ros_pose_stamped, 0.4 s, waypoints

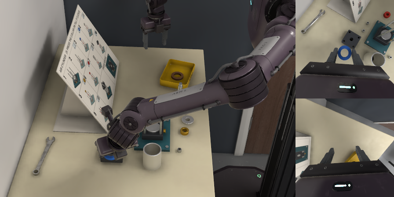R 448 -283 935, 0 0 -100, -91 -42 0, 70. L 562 337 955, 25 -47 -85, -89 -46 -1, 45. Base. Camera 424 1305 1995, 2 -76 -65, -100 -4 2
right_pose: {position: {x: 0.4477, y: -0.2833, z: 0.9349}, orientation: {x: -0.844, y: 0.536, z: -0.001, w: 0.001}}
right_gripper: {position: 0.0703}
left_pose: {position: {x: 0.5623, y: 0.3367, z: 0.9552}, orientation: {x: 0.819, y: -0.503, z: 0.238, w: 0.140}}
left_gripper: {position: 0.0449}
base: {forward: 0.0000, left: 0.0000, turn_left: 0.000}

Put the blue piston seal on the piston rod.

right_pose: {position: {x: 0.4480, y: -0.2832, z: 0.9348}, orientation: {x: -0.844, y: 0.536, z: 0.000, w: 0.001}}
left_pose: {position: {x: 0.4869, y: 0.2237, z: 1.0201}, orientation: {x: 0.802, y: -0.528, z: 0.232, w: 0.152}}
left_gripper: {position: 0.0437}
base: {forward: -0.0001, left: -0.0001, turn_left: 0.000}
